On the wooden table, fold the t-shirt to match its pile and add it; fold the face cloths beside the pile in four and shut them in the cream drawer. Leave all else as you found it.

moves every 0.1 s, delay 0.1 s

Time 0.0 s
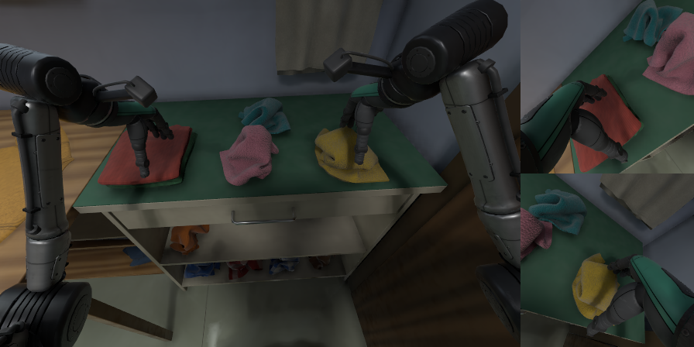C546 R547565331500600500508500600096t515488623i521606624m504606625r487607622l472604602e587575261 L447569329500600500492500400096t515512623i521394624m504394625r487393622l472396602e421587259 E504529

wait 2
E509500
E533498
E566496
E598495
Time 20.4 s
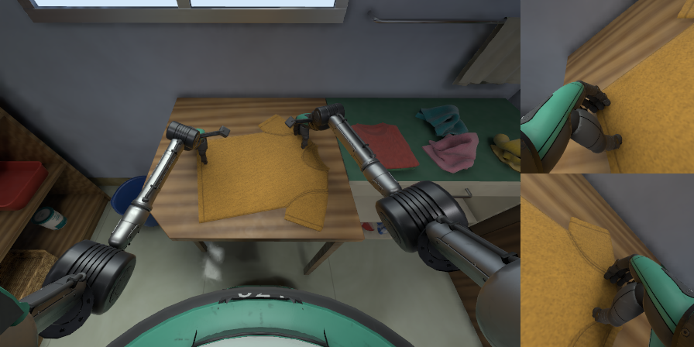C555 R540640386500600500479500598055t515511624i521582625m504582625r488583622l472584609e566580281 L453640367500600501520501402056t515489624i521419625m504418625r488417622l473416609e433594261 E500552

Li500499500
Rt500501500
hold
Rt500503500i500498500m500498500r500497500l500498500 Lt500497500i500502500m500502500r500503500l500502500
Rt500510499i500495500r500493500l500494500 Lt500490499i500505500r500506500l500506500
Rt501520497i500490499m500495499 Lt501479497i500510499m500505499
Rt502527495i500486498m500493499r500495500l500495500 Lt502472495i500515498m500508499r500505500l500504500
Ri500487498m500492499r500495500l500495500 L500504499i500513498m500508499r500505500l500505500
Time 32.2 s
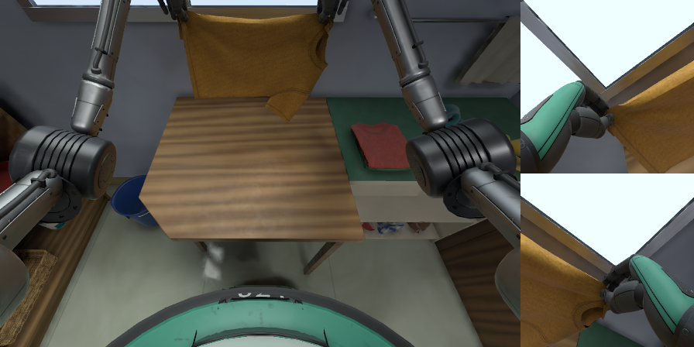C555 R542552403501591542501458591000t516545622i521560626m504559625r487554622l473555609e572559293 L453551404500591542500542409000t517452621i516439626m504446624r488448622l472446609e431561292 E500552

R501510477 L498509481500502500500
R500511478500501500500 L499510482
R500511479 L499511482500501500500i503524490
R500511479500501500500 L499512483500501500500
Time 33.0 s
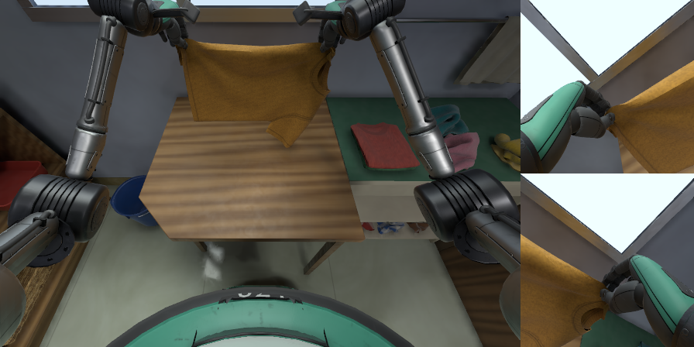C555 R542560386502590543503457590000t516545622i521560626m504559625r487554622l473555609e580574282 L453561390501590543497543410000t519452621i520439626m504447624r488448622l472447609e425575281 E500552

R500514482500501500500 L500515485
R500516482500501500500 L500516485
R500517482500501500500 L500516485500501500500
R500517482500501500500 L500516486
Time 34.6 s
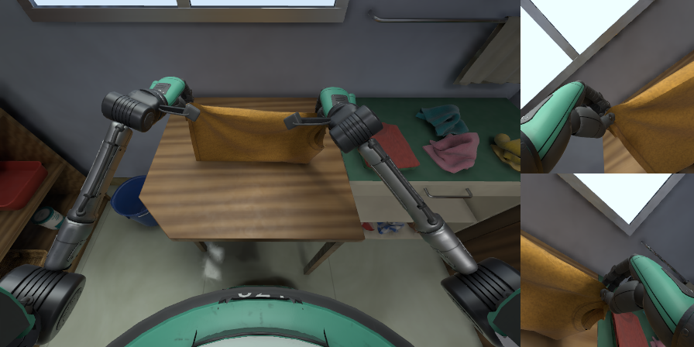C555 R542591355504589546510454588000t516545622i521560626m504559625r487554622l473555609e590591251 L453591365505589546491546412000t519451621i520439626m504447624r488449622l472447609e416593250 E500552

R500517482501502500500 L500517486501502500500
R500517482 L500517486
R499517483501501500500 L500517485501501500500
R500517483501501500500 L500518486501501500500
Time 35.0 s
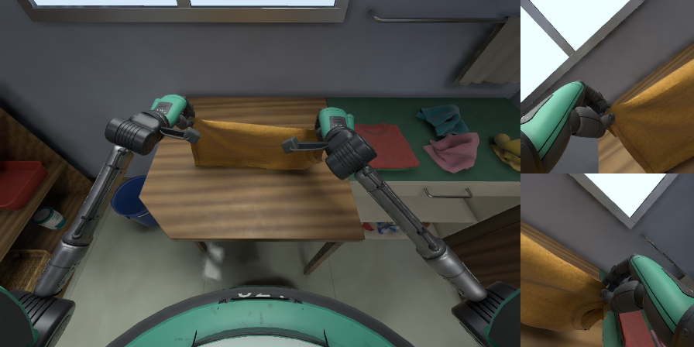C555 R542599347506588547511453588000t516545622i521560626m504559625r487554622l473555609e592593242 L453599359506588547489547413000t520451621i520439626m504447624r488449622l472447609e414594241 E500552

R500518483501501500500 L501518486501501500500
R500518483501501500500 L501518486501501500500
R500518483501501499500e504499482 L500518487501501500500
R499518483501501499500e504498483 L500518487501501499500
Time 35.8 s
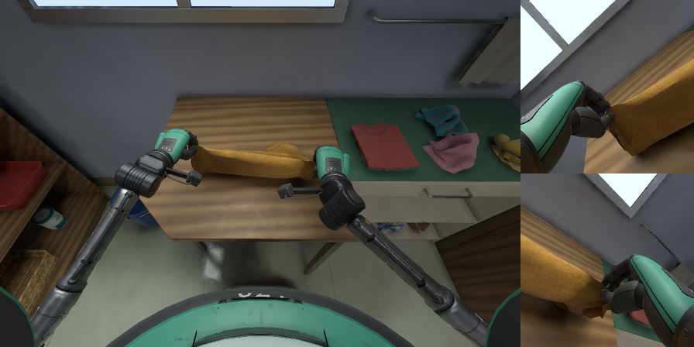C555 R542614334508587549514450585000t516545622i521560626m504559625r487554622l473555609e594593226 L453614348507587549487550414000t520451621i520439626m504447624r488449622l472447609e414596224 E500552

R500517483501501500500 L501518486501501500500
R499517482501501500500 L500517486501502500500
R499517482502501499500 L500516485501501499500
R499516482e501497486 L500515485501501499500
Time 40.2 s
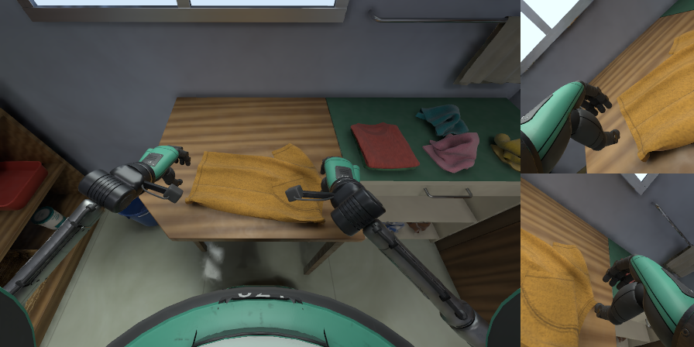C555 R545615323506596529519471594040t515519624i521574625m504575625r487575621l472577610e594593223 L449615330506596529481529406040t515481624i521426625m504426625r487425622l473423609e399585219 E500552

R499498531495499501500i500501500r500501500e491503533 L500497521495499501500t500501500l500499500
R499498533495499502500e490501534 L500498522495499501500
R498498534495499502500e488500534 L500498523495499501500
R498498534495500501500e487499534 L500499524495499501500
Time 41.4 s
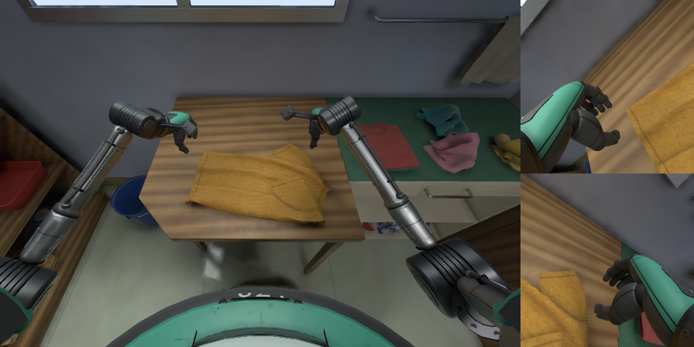C555 R543614360501600509517491598041t515518624i521575625m504575625r487576621l472577610e579592260 L449614355501600509483509402042t515481624i521425625m504425626r487425622l473422609e407587252 E500552

hold
R495503504499500500500 L503503503499498500500
R488507509i500501500 L507507507498496500500t500499500m500501500l500501500
R483510513498500500500i500500501 L509511510498494500500i500501500
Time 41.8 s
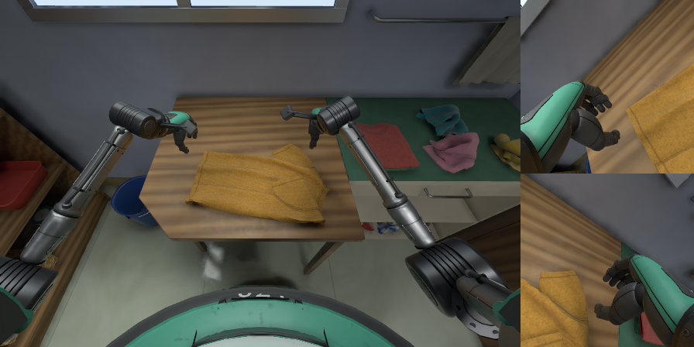C555 R542614361501600508517491598041t515518624i521575625m504575625r487576621l472577610e578592261 L449614355502600508484509402042t515481624i521425625m504425626r487425622l473422609e408587253 E500552

R482513515 L510513511498493500500i499500500r500501500
R482515514498500501500i500499500 L510516510498493500500i500502500m500501500
R483516512498500501500t500501500 L509516509498493501500t500499500i500502500m500502500r500502500l500501500
R486517510498500500500e492493512 L508517508498493501500t501495500
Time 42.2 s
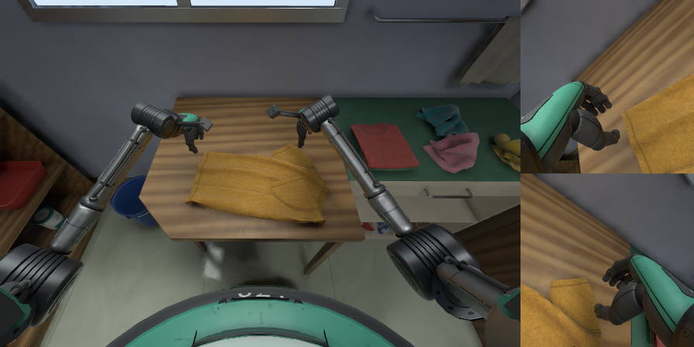C555 R534620366501600505517495598042t515518624i521575626m504575625r487576621l472577610e571590267 L453620360501600505494505400040t515480624i521425625m504426625r487425622l473423609e415589257 E500552

R489518508498500500500e498491512 L506517507498493500500t500498500i500501500
R494519506498500501500e499494509 L504519504498493500500t500496500i500502500m500501500l500501500
R495520503498500501500e500495507 L503520502498493500500t500501500i500501500
R498520502e502496505 L502521501499495500500
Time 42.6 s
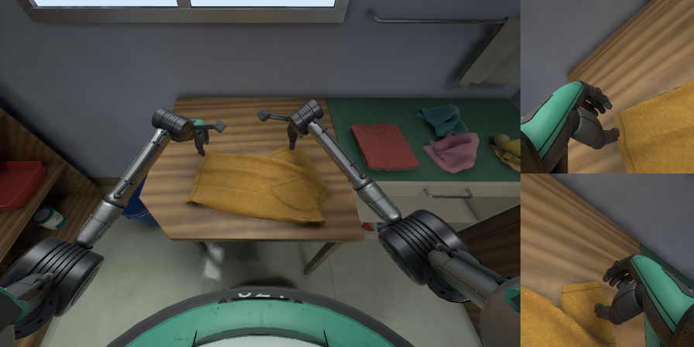C555 R529628370500600501517499598041t515519624i521575625m504575625r487576621l472577610e568588271 L456628363500600501504501400035t515477624i521427625m504427625r487427622l473424609e421590260 E500552

R500521500e501498502 L500520501
R500519499e499501499 L500518499
R500514499500500500500e498502499 L500513499500500500500
R500507500 L500507499
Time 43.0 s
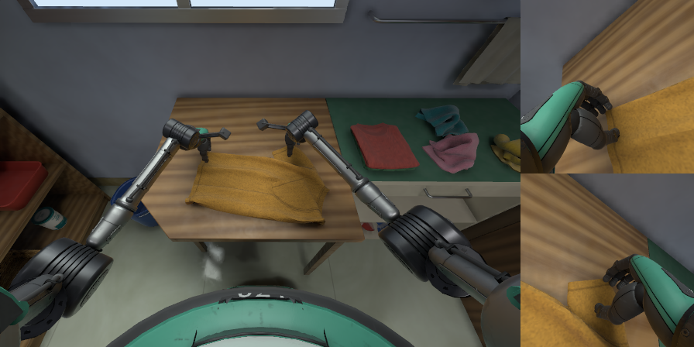C555 R529637370500600500517500598041t515519624i521575625m504575625r487576621l472577610e569587272 L456637363500600500509500400036t515478624i521428625m504428625r487427622l473425609e424592260 E500552

hold
R500499500
hold
L500500500
R500501500 L500501500
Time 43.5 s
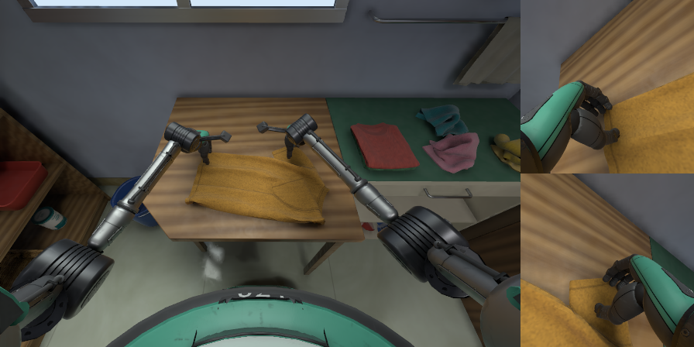C555 R529639370500600500517500598040t515519624i521575625m504575625r487576621l472577610e568587272 L456638363500600500509500400036t515478624i521428625m504428625r487427622l473425609e424592260 E500552

R500502500 L500502500
R500503500 L500503500
R500503500 L500504500
R500504499 L500503500
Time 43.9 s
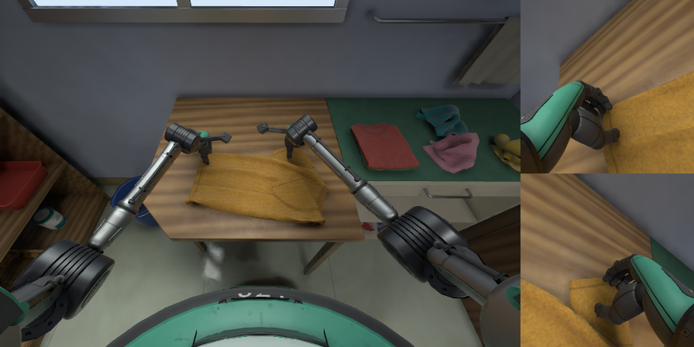C555 R529640370500600500517500598040t515519624i521575625m504575625r487576621l472577610e568587272 L456639363500600500509500400036t515478624i521428625m504428625r487427622l473425609e424592260 E500552

R500504499 L500503500
R500504499 L500504500m500499500
R500505500t500502500i500498500m500498500r500498500l500498500 Lt500498500i500502500m500502500r500503500l500502500
Rt501506499i500497500m500499500r500494500l500495500 Lt501491499i500504500r500507500l500507500
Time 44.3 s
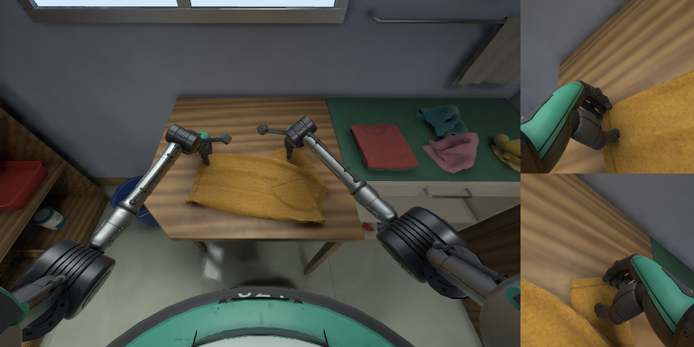C555 R529640371500600501517499598040t515519624i521575625m504575625r487576621l472577610e568587273 L456640363500600501509501400036t515479624i521428625m504428625r487427622l473425609e425592260 E500552

Rt502520496i500490498m500495499 Lt502482496i500509498m500504499
R500504499t503533490i500483496m501492498l500496500 Lt502475493i499512497m500506498r500505500l500505500
Rt503531489i499483496m501490498r500497500l500497500 Lt502479493i499511497m500507499r500504500l500504500
Rt502520492i499487497m500491499r500495500l500495500 L500503499t501488496i500507498l500504500
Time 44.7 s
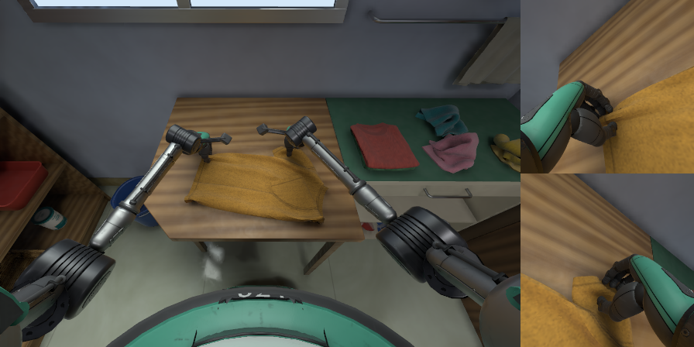C555 R529640371500600501517499598015t516537621i521565623m504570623r487570621l472572610e568587272 L456640363500600500509500400014t516463621i521437624m504433624r487433622l473431609e425592260 E500552

R501503499t501506499i500493499r500493500l501493500 Lt500498500i500503500r500504500l500504500
Rt500499502i500496500m500498501r500494500l501494500 Lt499504502i500502500m500501501l500503500
R501504499t500495503i500497500m500500502r500495500l500495500 Lt499506503i500501501r500503500l500503500
Rt499494503i500498500m500500502r500496500l500496500 L499504500t499507503i500500501r500503500l500503500
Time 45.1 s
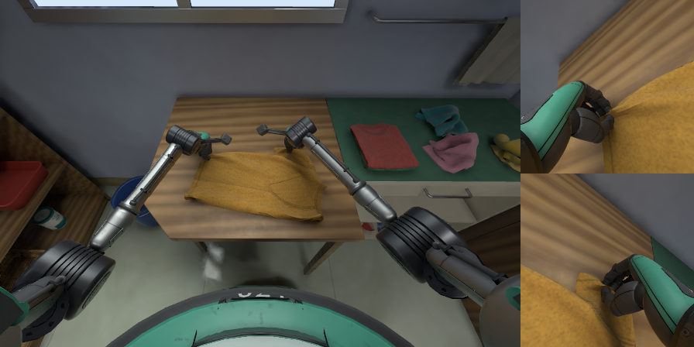C555 R529641371500600501517499598000t517547618i521561623m504562622r487564621l472566610e568587272 L456640363500600501509501400003t517456619i521439624m504437623r487437622l473435609e425592260 E500552

Rt499493503i500500501l500496500 Lt500506502i500499501m500500501
R500505499t499494502r500497500 Lt500505502r500502500l500502500
Rt499495502m500501501
Rt500495501i500503501m500502501r500501500l500501500 Lt500504501i500497501m500499501r500499500l500499500
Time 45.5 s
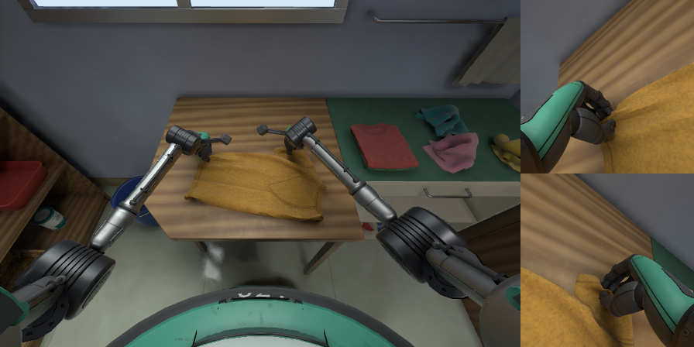C555 R529641371500600501517499598006t516539622i521559624m504561624r487559621l473561610e568587273 L456640364500600501509501400009t516463622i521440624m504438624r487441622l473439609e425592260 E500552

Rt500493501i500505501m500504501r500505500l500505500 Lt500506501i500496501m500498501r500496500l500496500
R501505499t500491501i500506501m500505501r500508500l500507500 Lt499507501i500496501m500497501r500494500l500494500
Rt500492502i501507502m500505502l500506500 Lt499507502i501496501m500497502l500495500
Rt499493502i501507502 Lt500506502i501496501m500497502
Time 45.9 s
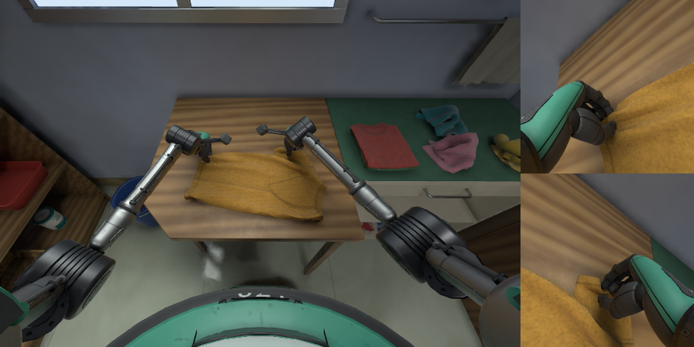C555 R529640371500600501517499598013t515533623i520561624m504563624r487563621l473565610e568587273 L456640364500600501509501400013t515466623i521439625m504438624r487438622l473436609e425592260 E500552

R501505500t500498501i501502501m500500501r500498500l500499500 Lt500502502i500499501m500500502r500502500l500501500
R501505500t500504499i500499500m500501500r500494500l500494500 Lt500497500i500502500m500499501r500506500l500506500
Rt501513497i500495499m500498500 L500505500t501488496i499507498m500502499r500506500l500507500
Rt502520494i499491497m500496499 L500505499t502483494i500510497m500504498r500505500l500506500
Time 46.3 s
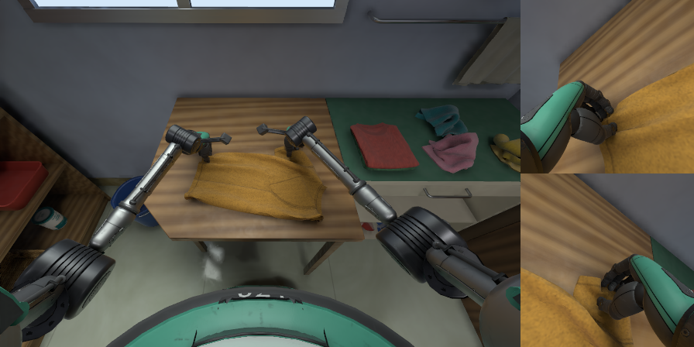C555 R529640371500600501517499598018t515530624i521563625m504564625r487564621l472565610e568587273 L456640364500600501509501400015t515468624i521437625m504438625r487438622l473435609e425592260 E500552

Rt502520493i499490497m500495499 L500504499t502485495m500504499
Rt503523489i499487495m500493498r500498500l500499500 Lt502483493i500510497m500505499
Rt503521489i500487495m500494498l500498500 Lt503478489i499513495m500506498
Rt503522488i500485494m500494498r500497500 Lt503476488i499515494m500506498r500501500l500501500
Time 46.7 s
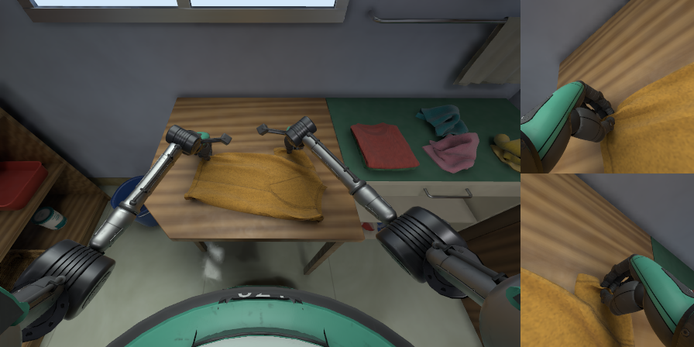C555 R529641371500600501517499598000t516544621i520558624m504559623r487560621l472561610e568587272 L456640363500600501509501400000t516457621i521443624m504441623r487442622l473441609e425592260 E500552

Rt503522488l500498500 L500504500t503476487m500506498r500502500
Ri499484494m500496499r500498500l500498500 Lt503476487i499516494m500507498l500502500
Rt503522489i498483494r500498500 Lt503475487r500502500
Rm501495499l500498500 Li498517493l500502500
R500505500t504522488i498482493r500498500 Lt503474486i499518493m501507497r500502500
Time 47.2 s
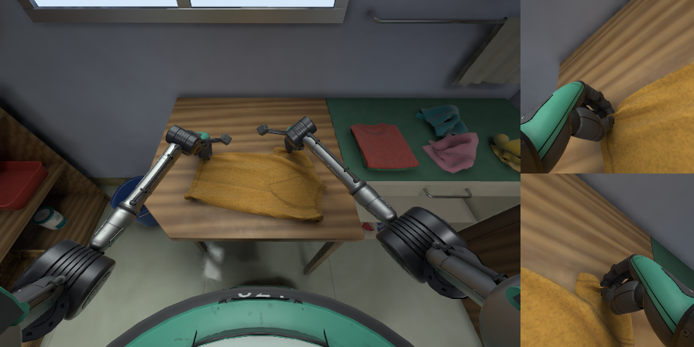C555 R529641371500600501517499598000t516547620i522559624m504556623r487557622l472558610e568587273 L456640363500600501509501400000t516456621i521442624m504444623r487445622l473443609e425592260 E500552

Rt504523487i499481493m501494498r500498500l500498500 Ll500502500
hold
Rt504524487l500498500 Lt503474486i497519492m501507497r500501500
Rm500494498r501499500
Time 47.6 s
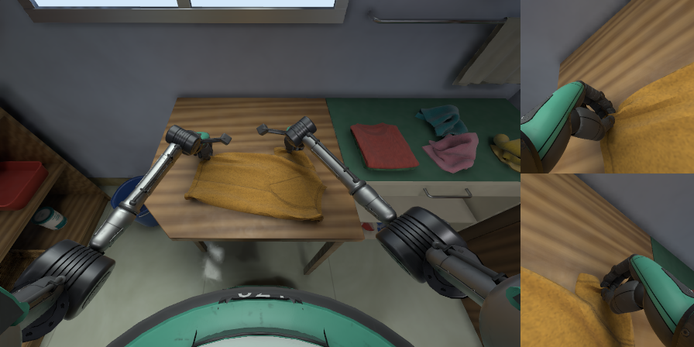C555 R529640371500600501517499598000t515546621i521558625m505555623r487554622l472556610e568587273 L456640364500600501509501400000t517455621i524443625m504444623r487446622l473445610e425592260 E500552

R501505499i499481492
R501500499t504525486m500493497r500498500 L500503500
R500494499l500499500 L499500501500501501500
R499486499501501500500 L499497501501502501500
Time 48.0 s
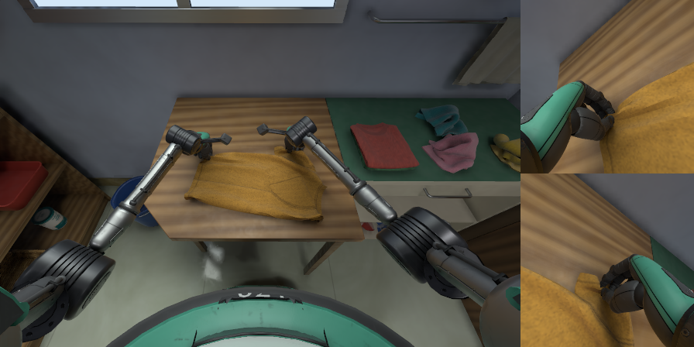C555 R529640371500600501517499598000t516548621i525557625m504555624r488553622l472555610e568587272 L456640363500600501509501400000t516455621i522442625m505444623r487447622l473445609e425592260 E500552

R499480498 L500493501501502500500
R500479495501500500500 L500491501502502500500
R500480495502500499500 L500491501502503500500
R500482495502500499500 L500492500502503500500
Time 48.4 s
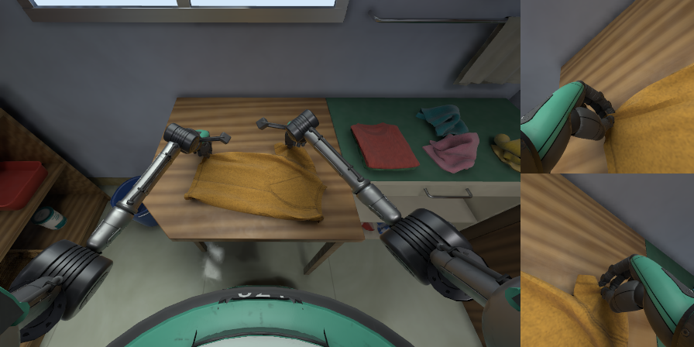C555 R529633369500600502518498598000t517548620i526557625m504555624r487552622l472554610e570587271 L456638364500600503506503400000t516455621i522442625m505444623r487447622l473445609e424592259 E500552

R499482495502500500500 L500492499503502500500
R498482493503500500500 L500492499503502500500
R498483491503500499500 L500493499503502500500
R498484489503500499500 L500493499504502500500r500501500
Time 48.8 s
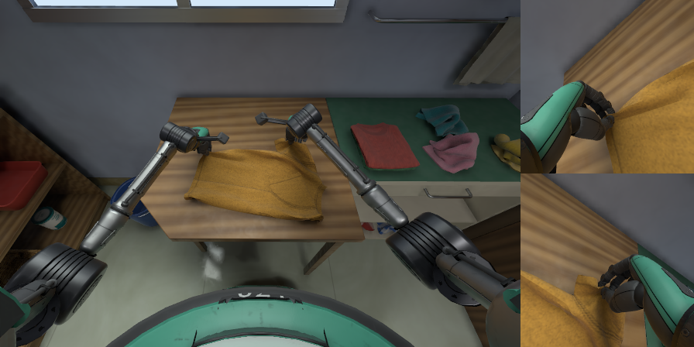C555 R528625367501600507518493598000t517548620i526557625m504555624r487552622l472554610e572588269 L456634363500600507502507400000t516455621i522442625m505444623r487447622l473445609e422592258 E500552

R498484488503500499500 L500493498504502500500
R498484486503500499500 L500493498503502500500
R497485485503500500500 L500494499503501500500
R497486484503500500500 L500494499503501500500
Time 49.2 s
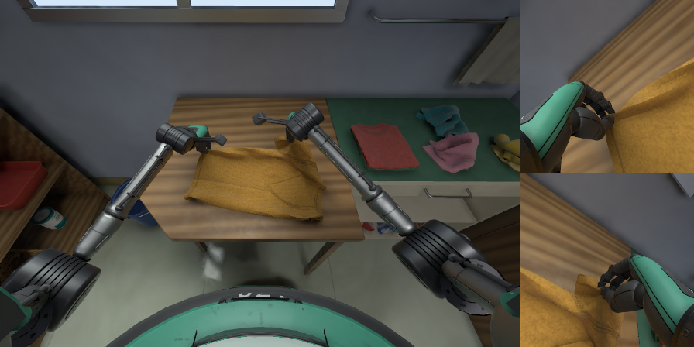C555 R527618362502599512518488598000t517548620i526557625m504555624r487552622l472554610e575590267 L456631363500599512499512401000t516455621i522442625m505444623r487448622l473445609e420592256 E500552

R497486483503500499500e508502494 L500494498503502500500t503474486
R497487482503500499500 L499494497503502500500m500507497
R496488481503500499500 L499494497504502500500
R497490484 L500495498503502500500l500501500
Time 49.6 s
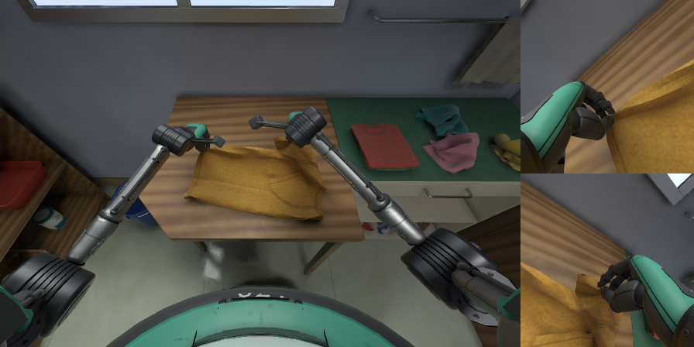C555 R526612355503599517518483597000t517548620i526557625m504555624r487552622l472554610e578591263 L456629362500599517497517401000t516455621i522441625m505444624r487448622l473445609e418592254 E500552

R498493488501500500500 L500497498502501500500i498521491m500508497
R499497494
hold
Lt502474485i493520492r500501500l500501500
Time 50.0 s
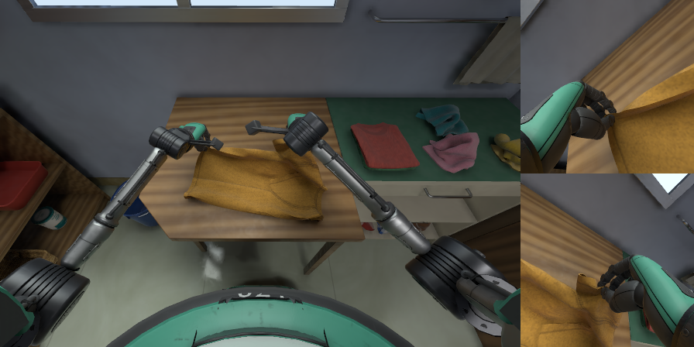C555 R525608350503598519518481596000t517548620i526557625m504555624r487552622l472554610e579592261 L456627362501598520495520402000t518454621i527443625m504446624r487448622l473446609e417592252 E500552

Li492519492
L500499500m501507497
Li500522491
hold
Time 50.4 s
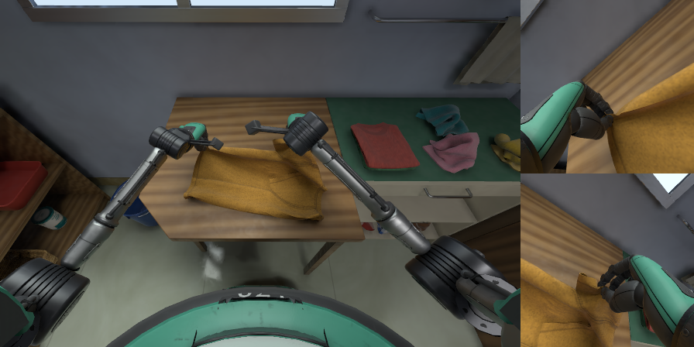C555 R525609350503598519518481597000t517548620i526557625m504555624r487552622l472554610e579592261 L456627362501598520495520402000t514453621i518441626m504446624r487449622l473447609e417592252 E500552

hold
Lt505474486m501507497
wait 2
Li501523490r500501500l500501500
Lt505474485m501508496
hold
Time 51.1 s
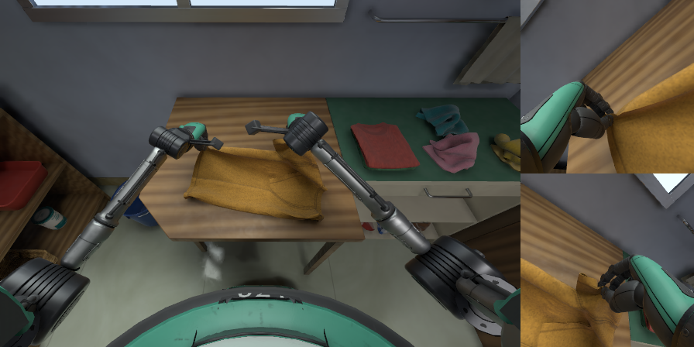C555 R525609350503598519518481597000t517548620i526557625m504555624r487552622l472554610e579592261 L456627362501598520495520402000t516453621i521441626m504445624r487449622l473447609e417592252 E500552

Li492520491
Li490516493
Li493518492
Li499522490m501511495
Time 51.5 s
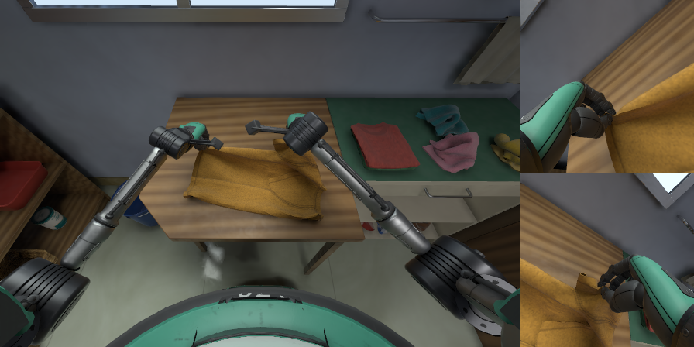C555 R525609350503598519518481597000t517548620i526557625m504555624r487552622l472554610e579592261 L456627362501598520495520402000t513451620i521443626m504444625r487450622l473448609e417592252 E500552

hold
hold
Lt506476486
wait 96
R502500495503500499500 L499499498502501500500
R504500491505500499500 L499498496504501500500
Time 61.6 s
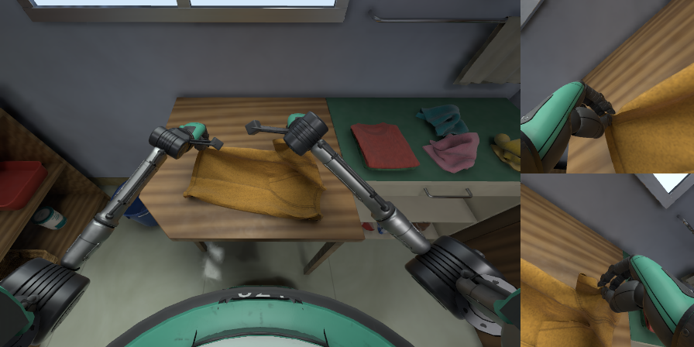C555 R525609350503598519518481597000t517548620i526557625m504555624r487552622l472554610e579592261 L456627362501598520495520402000t513451621i522443626m503443625r487450622l473448609e417592252 E500552

R506500487506499499500 L499497494507501499500
R507500484508499498500 L498498493508502499500
R505500483509500499500 L498499493508502499500
R504501484508500499500 L498499494508502499500
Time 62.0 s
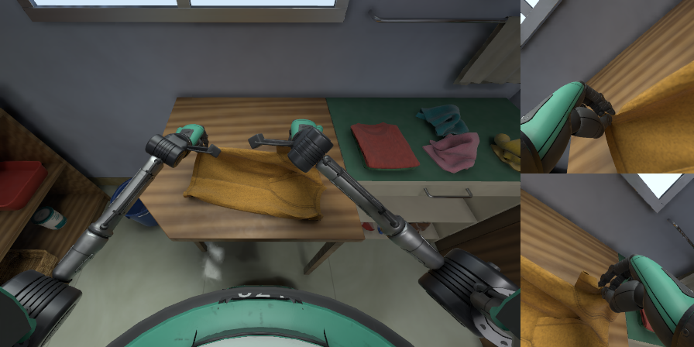C555 R527609345505596528516471594000t517548620i526557625m504555624r487552622l472554610e584593254 L456626360502596529493529404000t513451621i522443626m503443625r487450622l473448609e414593247 E500552

R502502485507500498500t503523487 L499500495508502499500
R501503485506500498500 L499501494507501499500
R499505485506500499500 L499501494506501500500
R498508485506500499500m501493497r500499500e507500487 L499502494505502500500
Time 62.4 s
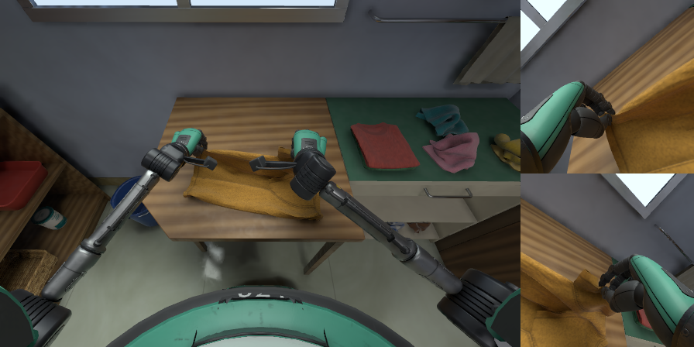C555 R528609339507592539516461591000t517549620i526557625m504555624r487552622l472554610e588593247 L455626358504592539492539408000t513451621i522443626m503443625r487450622l473448609e413594240 E500552

R498510486505500499500t503523487l500499500e506499488 L499503495505502499500
R496511486505500499500i493481492e504500488 L499503496505501499500
R497513487505500499500 L499504496505501500500
R498514488505500499500m500492497 L499504495506502500500
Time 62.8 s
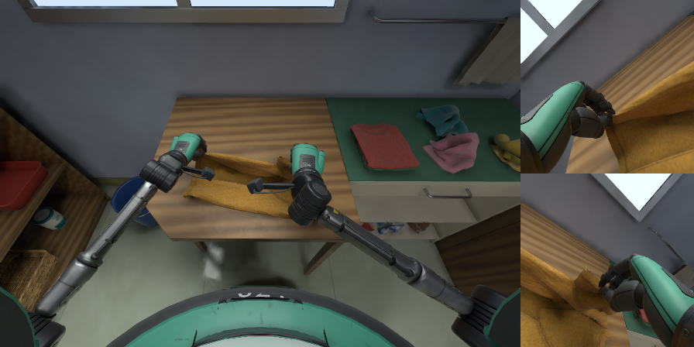C555 R527613333508588546515453587000t516549620i524558625m505555624r487551622l472553610e591594241 L455627356506589546490546412000t513451621i522443626m503443625r487450622l473448609e413595235 E500552

R497514489505500499500t506523487i502478491 L499504496506502499500
R498513490505500499500m501491496 L499504497505501499500
R498513491505500499500 L499504498505501499500
R499514492504500499500t505524486i502477490r500499500 L499505497505501499500
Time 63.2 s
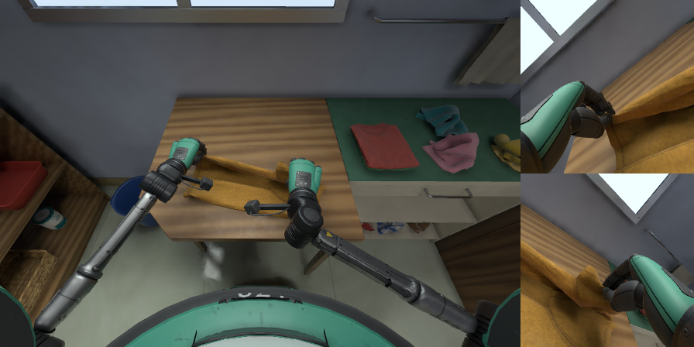C555 R526619328509584553514446583000t514549621i518559626m504556625r487551622l472553610e591594237 L455629355508584553488554416000t513451621i522443626m503443625r487450622l473448609e415596231 E500552

R498514492504500500500 L500506497505501499500
R499515493505500500500 L500506498505501500500
R499516494505500499500 L499506498505502500500
R499516495504500499500 L499506498504502499500
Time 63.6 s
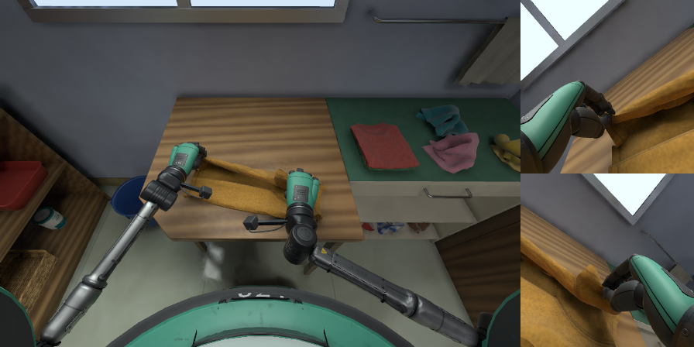C555 R526625325510580559514440579000t514549621i518559626m504556625r487550622l472553610e591595233 L454631354509580559487560421000t513451621i522443626m503443625r487450622l473448609e418597227 E500552

R499513496504500499500 L499505499503501499500
R499509497 L500504499503500500500
R500505498501500500500 L501502499502500500500
hold
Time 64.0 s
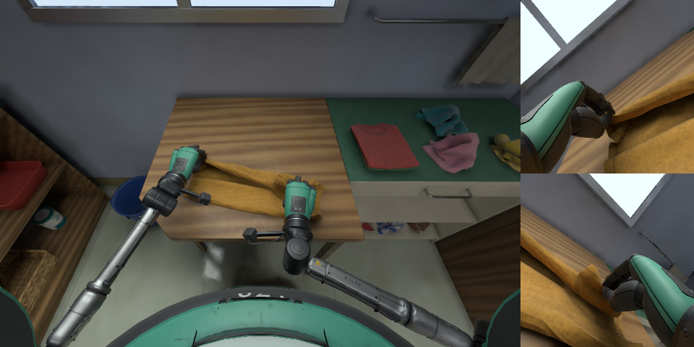C555 R525631323511577563513436576000t514549621i518559626m504556625r487550622l472553610e590595231 L454633353511577563486564424000t513451621i522443626m503443625r487450622l473448609e421599225 E500552

hold
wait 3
R501499501
hold
hold
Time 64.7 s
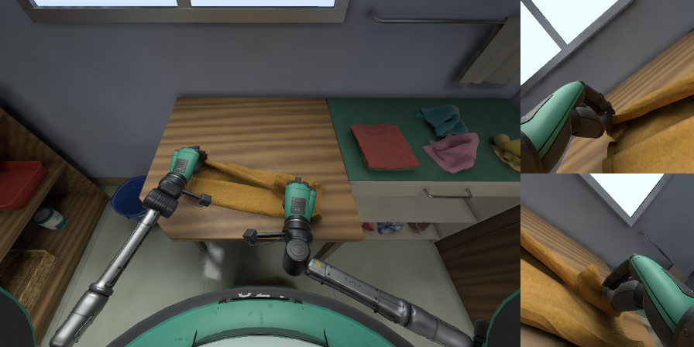C555 R525631323511577563513436576000t514549621i518559626m504556625r487550622l472553610e590595231 L454633353511577563487564425000t513451621i522443626m503443625r487450622l473448609e422599225 E500552

hold
hold
R500501503499500500500 L500501502498500500500
R501502506497500500500 L500502503497500501500
R502503508496501501500 L501503505496500501500
